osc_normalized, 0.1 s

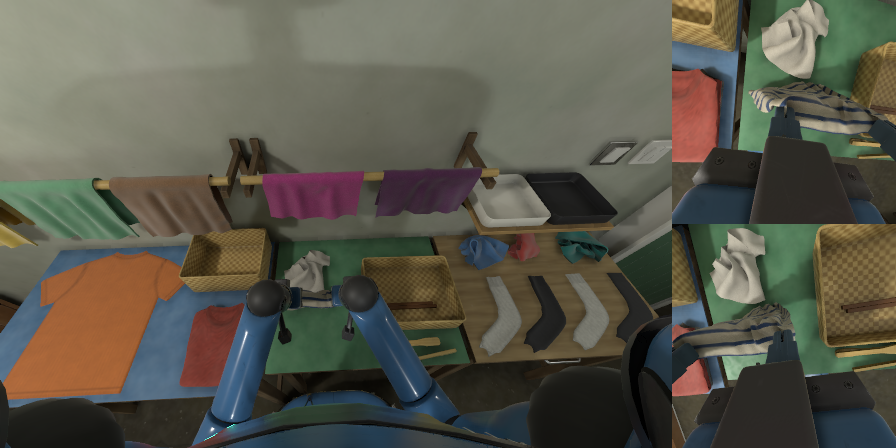R 404 -48 972, 37 7 -93, 2 -100 -7, 2. L 405 110 972, 38 -8 -92, -3 -100 7, 2. Base. Head -3 52. Camera 106 -4 1684, 62 -3 -78, -5 -100 0

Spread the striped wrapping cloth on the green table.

[0.017, 0.003, 0.105, 0.002, -0.084, -0.001, 0.89, 0.016, 0.008, 0.103, 0.007, -0.086, 0.001, 0.90, 0.000, 0.000, 0.000, 0.000, 0.000]
